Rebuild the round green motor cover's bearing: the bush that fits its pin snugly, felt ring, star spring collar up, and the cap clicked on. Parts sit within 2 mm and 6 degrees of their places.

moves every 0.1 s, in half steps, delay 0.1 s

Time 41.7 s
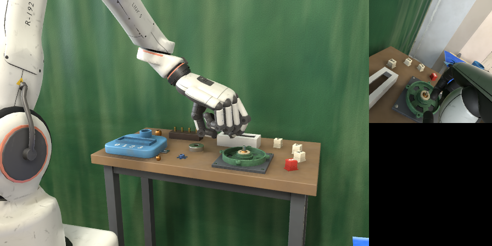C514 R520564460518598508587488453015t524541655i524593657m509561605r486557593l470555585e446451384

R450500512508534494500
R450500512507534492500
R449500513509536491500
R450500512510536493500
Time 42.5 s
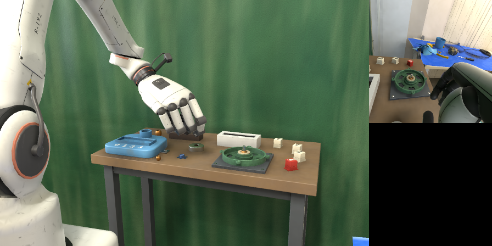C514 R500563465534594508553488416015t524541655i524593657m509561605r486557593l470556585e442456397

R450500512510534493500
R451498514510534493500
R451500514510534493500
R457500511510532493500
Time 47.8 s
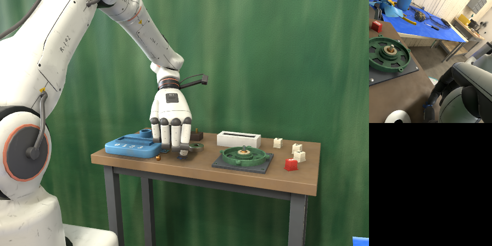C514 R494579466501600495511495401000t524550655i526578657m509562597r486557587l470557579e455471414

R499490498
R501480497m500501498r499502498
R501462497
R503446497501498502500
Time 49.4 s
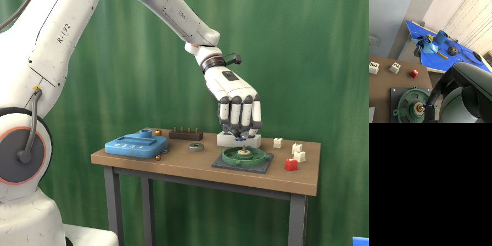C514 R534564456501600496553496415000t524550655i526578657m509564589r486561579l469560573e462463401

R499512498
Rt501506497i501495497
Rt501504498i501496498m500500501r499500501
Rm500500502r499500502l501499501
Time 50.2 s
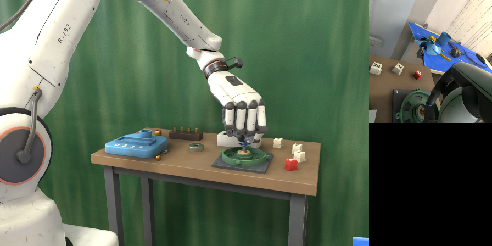C514 R536567456503600496554496416000t524550655i527578657m509563593r486560582l469558575e463464401

hold
hold
hold
R500502500
R500506500
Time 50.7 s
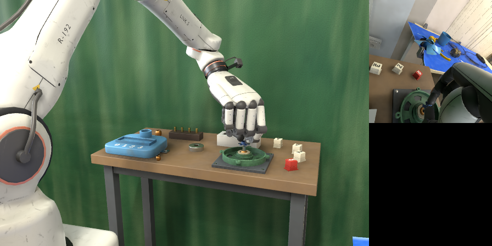C514 R535567456503600496554496416000t524550655i527578657m509563593r486560582l469558575e463464401

R500508500
R499504498
R499502498
R499502498
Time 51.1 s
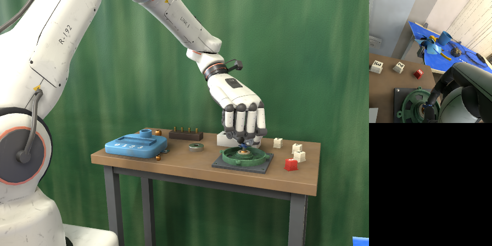C514 R535568456503600496554496416000t524550655i527578657m509563593r486560582l469558575e463464402

hold
hold
Rt501505498
Rt501506497i500495497m500501499r500501499l501500499
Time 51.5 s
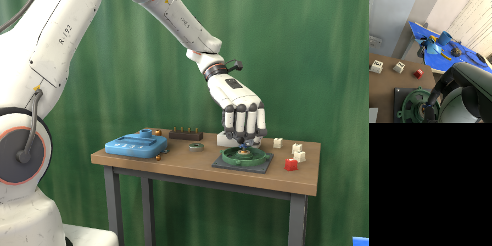C514 R536568456503600496554496416000t524550655i527578657m509563593r486560582l469558575e463464402

Rm500501497r500501498
Rl500501498
R498500496r500501498
hold
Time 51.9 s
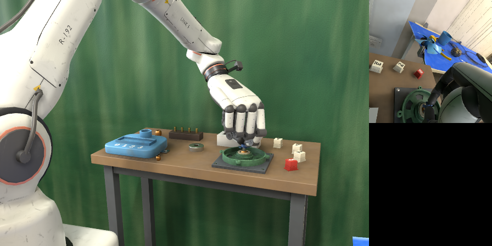C514 R535569456503600496554496416000t524550655i526578657m509564590r486560581l469559573e463464402

R499502498t501505498i501496498m500500499
R499502498t501504498m500500501r500500501l501499501
R499504498m500499502r500499502l501499502
R499504498m500499503
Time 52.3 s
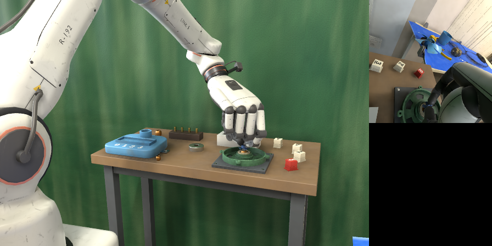C514 R535570456503600496554496416000t525550655i526578657m509563591r486561581l469559574e463465402

R499504498r500499502
R499504498
R499504498
hold
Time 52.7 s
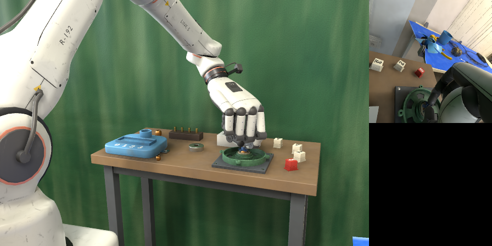C514 R535571456503600496554496416000t525550655i526578657m509563593r486560583l469558575e463465402

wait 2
Rt500502499i500498499
Rt501500500i500499500
Rt500499500i500501500
Rt500498500i500502500
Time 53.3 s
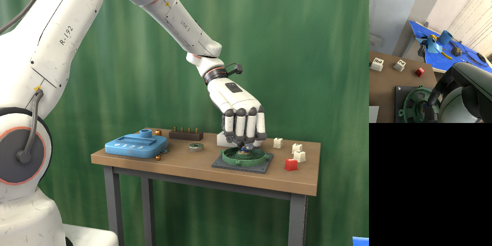C514 R535571456503600496554496416000t525550655i526578657m509563593r486560583l469558575e463465402

Rt500497500i500504500m500500501
Rt500493500i499510500m500498505r500498504l500499502
Rt499488500i498514500m499500508r500498507
Rt498484502i498517499m499500509l501496505
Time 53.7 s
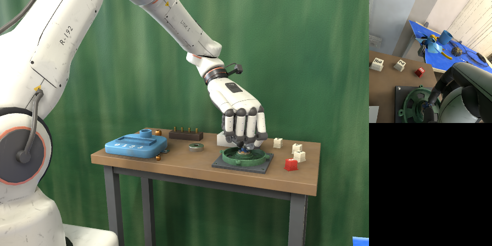C514 R535571456503600496554496416005t525546655i526583657m509562594r486559584l469558575e463465402

Rt498487504i498514501m500501507r500500506l502497505
Rt499494501m500500504r500500503
Ri499503501m500500502r500500503l501500503
Rt500501498l500500502
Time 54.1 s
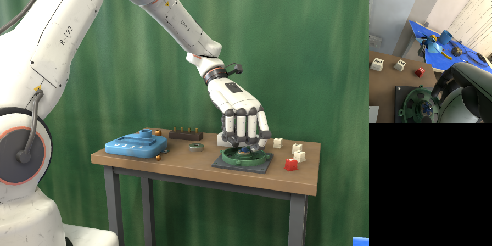C514 R535571456503600496554496416030t523530657i523602658m509562605r486557592l470554582e463465402

R499494498m500500501
R499484498l500501502
R487476506503500497500
R465470516505498491500
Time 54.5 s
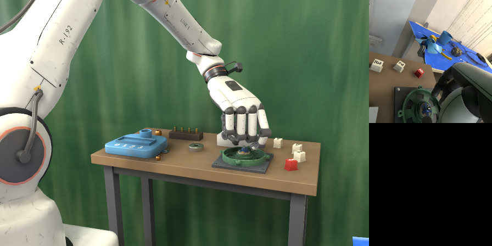C514 R535569456503600497554496416030t523531656i523602658m509562605r486557594l470555584e463465402

R440472528509498485500
R421482539513498481500
R409492546516496477500
R405494548518496476500
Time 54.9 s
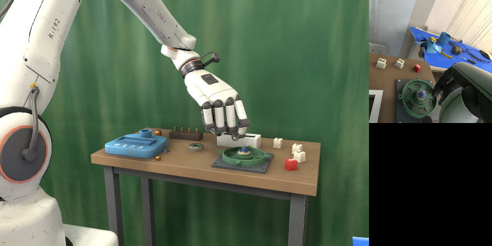C514 R522564463515599505555496417030t523531656i523602658m509562605r486557594l470555584e455460399

R405494546518496476500
R408496545517496479500
R415496541516496482500
R429496537514496483500
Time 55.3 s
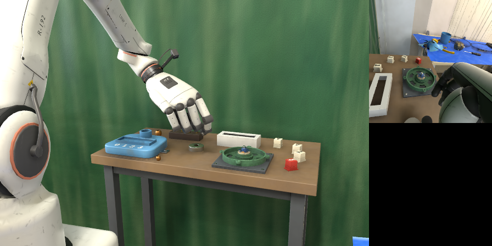C514 R503563474532593518557496418030t523531656i523602658m509562605r486557594l470555584e444457398

R446498527509498487500
R465500516506498493500
R482498508504498498500
hold
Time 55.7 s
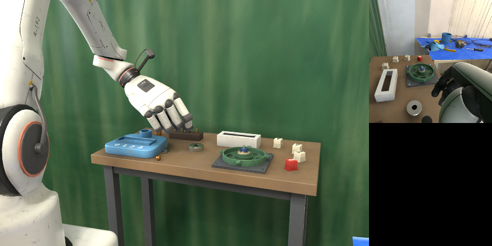C514 R493563480541588524558495418030t523531656i523602658m509562605r486557594l470555584e438458400

hold
hold
hold
hold
R503498497
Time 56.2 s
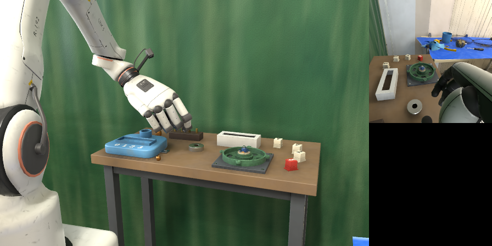C514 R493563480540588524558496419030t523531656i523602658m509562605r486557594l470555584e438458400

hold
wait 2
R504500498
R506504499497500503500
R513508500492500510500
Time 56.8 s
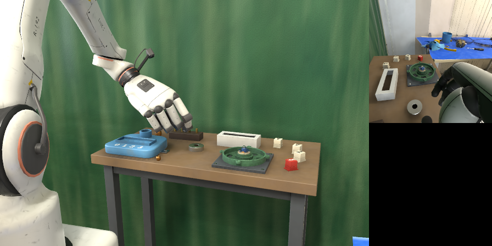C514 R493563480540588524558496419030t523531656i523602658m509562605r486557594l470555584e438458400

R519514502488500517500
R527520505486500522500
R529524506485500525500
R534526506481500526500
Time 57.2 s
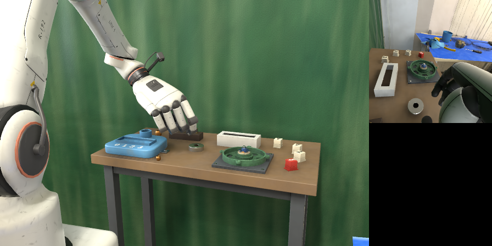C514 R496566481530594516558496419030t523531656i523602658m509562605r486557594l470555584e441460404

R534526506481500526500
R531526505482500524500
R528526504485498520500
R520528504490498516500
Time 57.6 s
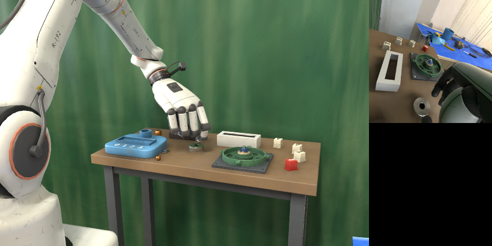C514 R502573482511599502559495419030t523531656i523602658m509562605r486557594l470555584e449468413

R512528501493500510500
R504524498
R502518499
hold
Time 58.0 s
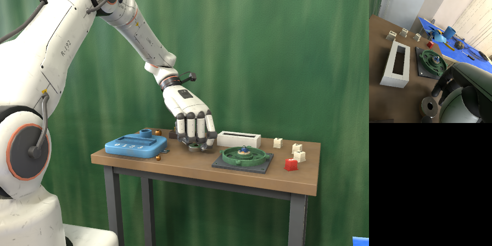C514 R504579483503600496559495420030t523531656i523602658m509562605r486557594l470555584e453474418

R501504497
hold
Rt501499501
Rt501502500i500497499
R501500497t502504500i501495499
hold
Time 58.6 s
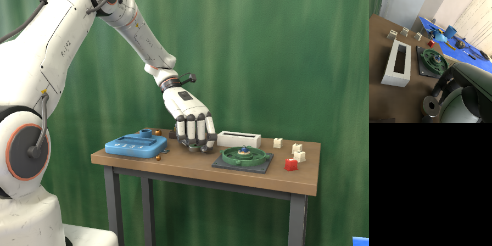C514 R505580483503600497559496420029t522532655i523602658m509562605r486557594l470555584e453474418

R501498497t501503500i501496500
Rt500502499i500498499
Rt500504498i500497498m500500498r500500498l500500499
Rt500506498i500495497m500499495r500500496l501500496
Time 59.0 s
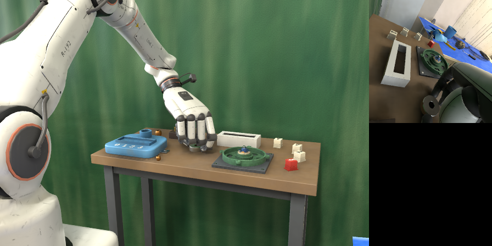C514 R505580483503600497559496420024t524534655i524597657m509562605r486557594l470555584e453475418

R499498498t501506499i501494498r500500496
Rt501506499m500500495r500500496l501501496
Rm500500495r500500496l501501496
Rr499500496
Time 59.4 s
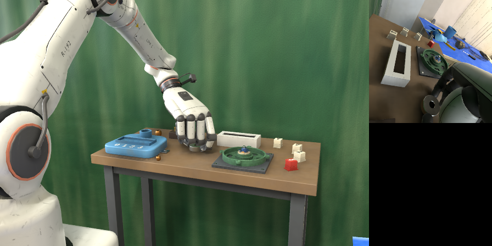C514 R505580483503600497559495420022t524536655i524597656m509561599r486557588l470556580e453475418

Rm500500496r499501496l500501497
Rm500500496r500501496l500501497
R499496498
R499488498t500506498m500501496r500501496l500501497
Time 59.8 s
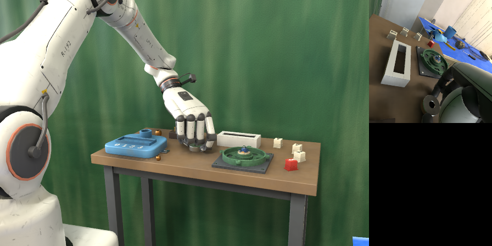C514 R505580483503600496559495420022t524536655i524597656m509561594r486558583l470557575e453474418

R501476497
R501452497
R504436494m500502498r499502499l500501499
R526434475
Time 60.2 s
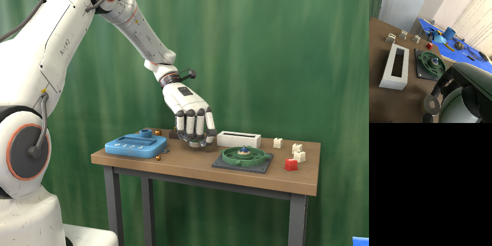C514 R505575483503600497559495420022t524536654i524597656m509562590r486558580l469558573e452473416

R553446452
R570470437
R577488429
R579500428
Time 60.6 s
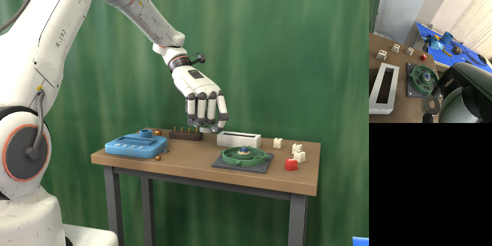C514 R514563474503600497560496420023t524536654i524597656m509564589r486560580l469559572e455466408

R579500428
R567504436
R555510448
R532516470
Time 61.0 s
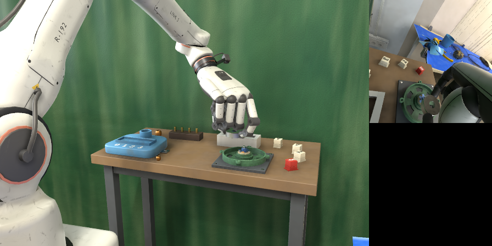C514 R532564458502600497560497420023t524536654i524597656m509564589r486560580l469559572e461462400

R510518489
R499512498
hold
hold
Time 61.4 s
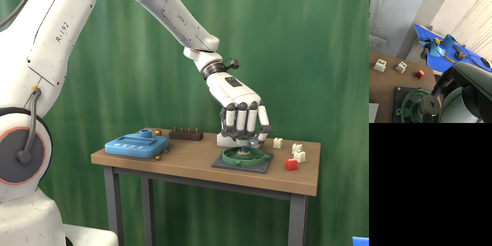C514 R535567456502600497559496420023t524536654i524597656m509564589r486560580l469559572e462463400

hold
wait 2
R497500499
hold
hold
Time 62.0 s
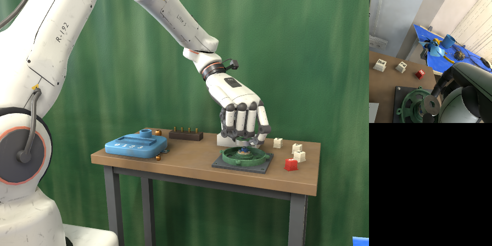C514 R535568456503600497559496420023t524536654i524597656m509564589r486560580l469559572e461463400

hold
R499502498
R500508500
R500516500
R500520500
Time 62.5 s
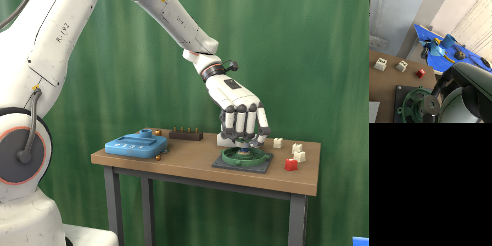C514 R535569456503600497559496420023t524536654i524597656m509564589r486560580l469559572e462463401

R499518498
R499512498
R499508498
R499508498
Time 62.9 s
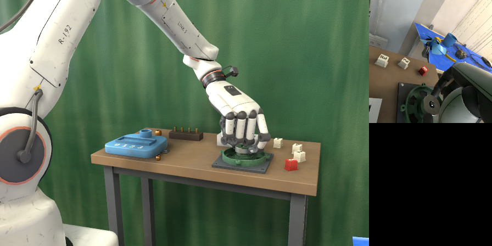C514 R535573456503600497559495420023t524536654i524597656m509564589r486560580l469559572e462464402

R499508498
R499506498
R499504498
hold
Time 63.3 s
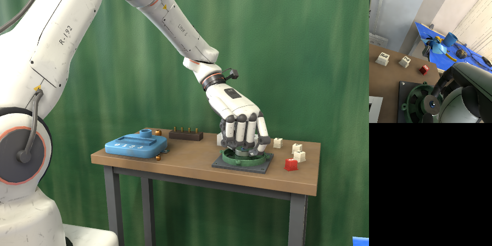C514 R535575456503600497559496420023t524536654i524597656m509564589r486560580l469559572e463465402

hold
Rt500504499i500496499r500501499
Rt500501500i500498500
Rt500499500i500501500r500499500
Rt500499500r500499500
Rt500498500i500502500
Rt500498500
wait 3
R499494498
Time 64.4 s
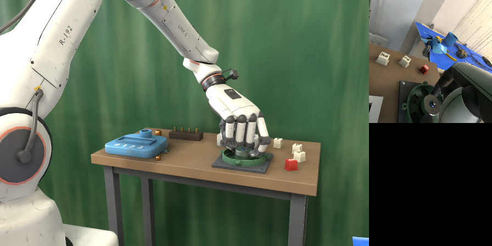C514 R535575456503600497559496420027t523533654i524600657m509564589r486560580l469559572e463465403

R499488498
R499478498m500499505r500499502l500499502
R499474498
R499478498m500498509r500498508l500499504
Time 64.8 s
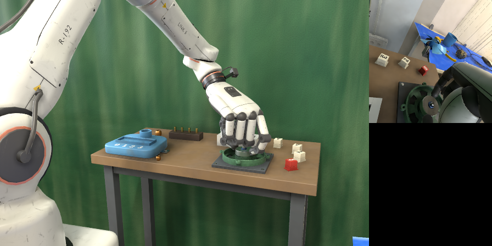C514 R535573456503600497559496420027t523533654i524600657m509564590r486559580l469559573e462464402

R499484498m500499508l502496505
Rm500500508l501498507
Rm500500506r500500503
Rr500500503l500501504
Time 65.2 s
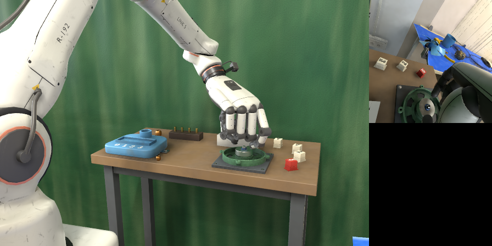C514 R535569456503600497559496420027t523533654i524600657m509562601r486557588l470555579e462463401

Rm500500502r500500503
Rt500505501i500497500m500500501r500500504l501500503
Rt501510500i501491500m500500501
Rt501513500i501488500
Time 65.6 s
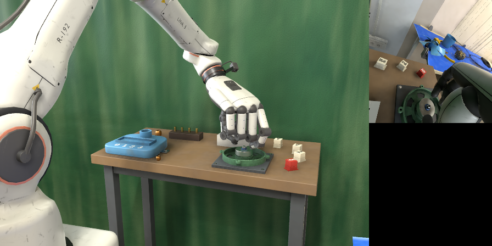C514 R535569456503600497559496420025t523534654i524599657m509562605r486557592l469556583e462463401

Ri502489500
Rt500506500i501495500
Rt500493500i500499499
Rt500496499i500496498m500500498r500500498l500500498
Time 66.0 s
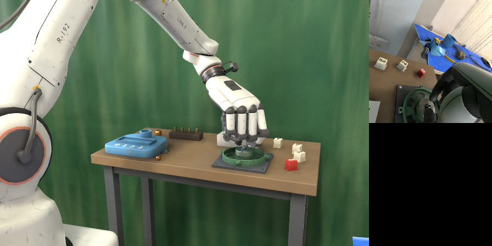C514 R535569456503600497559496420006t524547655i525587657m509562605r486557594l470556585e462463401

Rt500499500i500498500m500500501r500500501l500499500
Rt500506500m500500501r500500501
Rt500504500i500499500m500500501r500500501l501500500
Ri500499500l501500500
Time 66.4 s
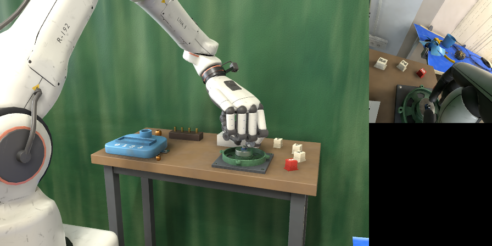C514 R535569456503600497559496420007t524545654i525585656m509562605r486557594l470555584e462463401

R501500497
R501502497t500503499i500497499m500500498r500500497l500501498
R499504498t500499500i500499500m500500501r499500500l500501500
R497506499t500501501i500501500m500500501r500500501l500500501
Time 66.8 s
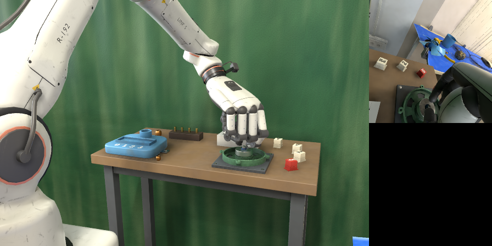C514 R535570456503600497559496420004t524547654i525584656m509562604r486557593l470555584e462463401

R498508496t500500501
R498508496
R498508496
R498514496
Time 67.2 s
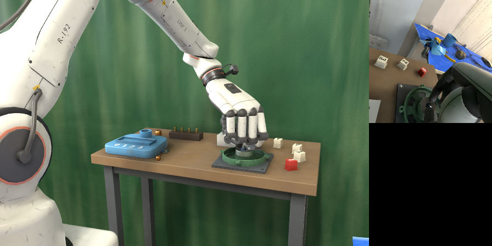C514 R535571456503600497559496420004t525548654i526585656m509562605r486557594l470555585e462464401

R497518495
R496522495
R496524495t500501501r500500499
R495526494t500503500i500498500m500500497r500500497l500501497
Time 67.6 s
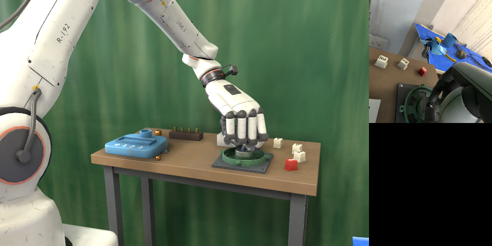C514 R535572456504600497560496420004t525548653i526585655m509562605r486557594l470555585e462464401

Rt500505499i500495499m500499495r500500496l501500496
Rt500505500r500500496l501501496
Ri500497500m500500495r500500496l501501496
Rt500501502i500500502m500500495r500500496
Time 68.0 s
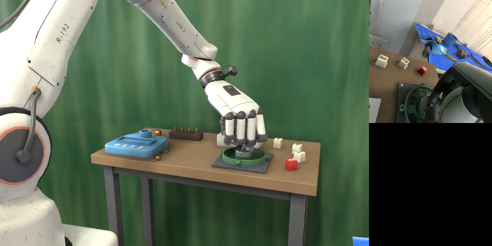C514 R535572456504600498559496420000t525551651i526583653m509561601r486557590l470556581e462463401

R497520495i500501502m500500497l500500498
R497512495t499496507i498506507m500500501r499500500l501500500
R497502495t496484515i497515513m500500503r500500503l500500502
R497478493t497474518i496522514m500500503r500500506l500500504
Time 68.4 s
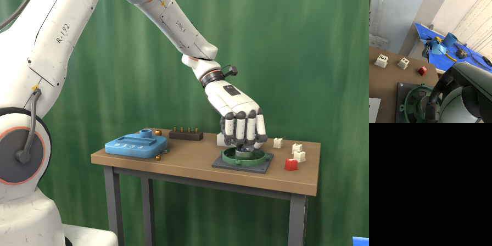C514 R535572456504600498560496420000t525552654i526582655m509561598r486557587l470557578e462463401

R494458492500500500500t498472514i496528514m500500503r500501505l500500504
R482444491507500490500t498474508i497520508m499501506r500500503
R473432488513500481500t496491502i499507503r500500502l500499502
R464438484517500475500t496500500i500499500
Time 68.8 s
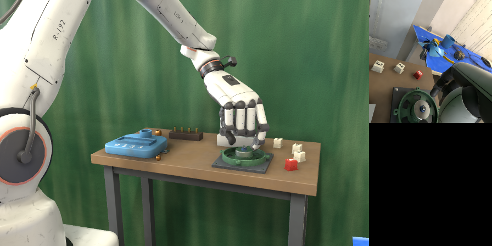C514 R533562455508600501559496420043t522522670i521612672m509561604r486557593l470557583e456457393

R461454483521500473500t498504499m500500501l500499501
R461468483521500473500t502501500l500500501
R461470483519502474500
R466474485516502477500
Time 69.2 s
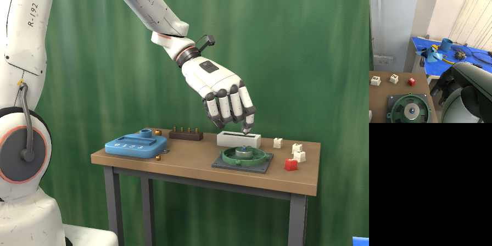C514 R527553452526596514559496419040t520524670i521610671m508562605r486557594l470556584e448450382

R473478488513500481500
R482484491509500487500
R490490493506500493500
R497496497
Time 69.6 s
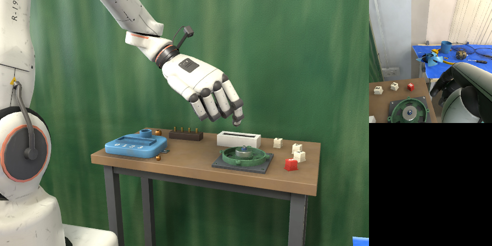C514 R522548450540589524558496419041t521523670i521610671m508562605r486557594l469556585e442447373

hold
hold
hold
hold
